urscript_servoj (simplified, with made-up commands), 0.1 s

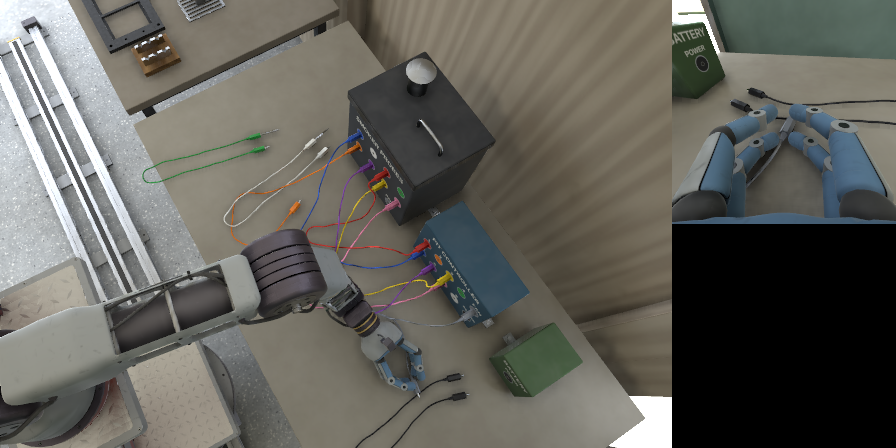R joints 6 87 84 73 -67 81, 702 -284 27, 23 -91 -34, -97 -25 0, 12, tips 19 -14 147, 18 14 147, -18 12 146, -18 -14 146. Torso joints 615. Base. Camera 538 -224 1175, 16 29 -95, 88 -47 0
servoj([0.1057, 1.5163, 1.4689, 1.2746, -1.1698, 1.4083])
rq_move(231)
set_thumb([0.019, -0.014, 0.147])
set_index([0.018, 0.014, 0.147])
set_middle([-0.018, 0.012, 0.146])
set_ring([-0.018, -0.014, 0.146])
set_torso([0.615])
set_base([0.000, 0.000, 0.0000])

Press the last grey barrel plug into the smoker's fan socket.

servoj([0.1062, 1.5176, 1.4677, 1.2740, -1.1690, 1.4081])
rq_move(250)
set_thumb([0.019, -0.008, 0.147])
set_index([0.018, 0.009, 0.147])
set_middle([-0.018, 0.009, 0.147])
set_ring([-0.018, -0.011, 0.146])
